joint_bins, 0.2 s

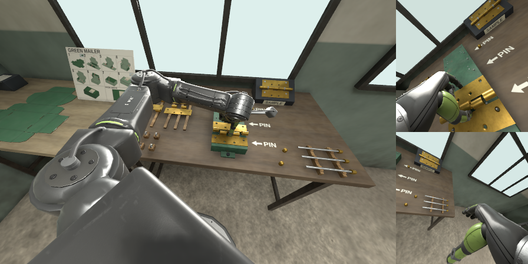R joints 117 75 -77 120 90 -95 45, 396 -314 1117, 0 0 -100, 100 0 0, 96, tips 15 -12 123, 21 106 124, 4 106 125, -13 107 122, -28 104 102. L joints 83 40 -88 117 49 -101 106, 478 169 885, 0 -1 -100, -85 -53 0, 37, tips 14 -12 124, 16 -83 126, 6 -45 63, -10 -43 56, -22 -42 51. Torso joints 353. Base. Head 37 50. Camera 84 45 1318, 51 39 -77, 60 -80 0

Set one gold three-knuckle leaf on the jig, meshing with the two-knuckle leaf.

128 128 128 128 128 128 128 255 128 128 128 128 128 128 128 128 128 128 128 128 128 128 128 125 134 130 131 126 136 130 58 128 128 128 128 128 128 128 128 128 128 128 128 128 128 128 128 128 128 128 128 128
